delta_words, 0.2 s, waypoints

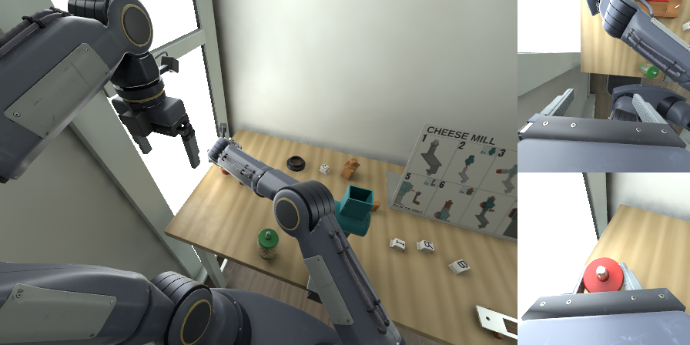R -133 568 609, -12 71 69, 99 0 17, 57. L -183 290 316, 0 100 0, 94 0 -35, 110. Base. Camera 1520, 0 74 67, 100 0 0

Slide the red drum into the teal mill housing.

R up 29 tipaway 0 close 10 L right 0 tipaway 0 B500500500
